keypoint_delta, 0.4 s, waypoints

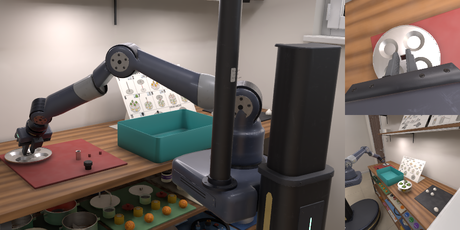R -504 509 1368, -40 78 47, 76 0 65, 17. Base. Camera 543, 1 26 97, 100 -3 0

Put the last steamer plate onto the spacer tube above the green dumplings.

R524454515513501510487501488 B500500500
